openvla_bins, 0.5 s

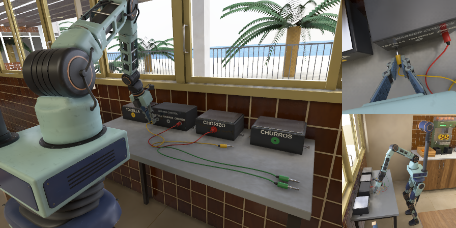R -107 30 1145, 29 74 61, 83 13 -55, 15. Base. Camera 1238, -6 -95 -31

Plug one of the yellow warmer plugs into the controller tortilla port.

132 126 132 128 128 128 0 128 128 128
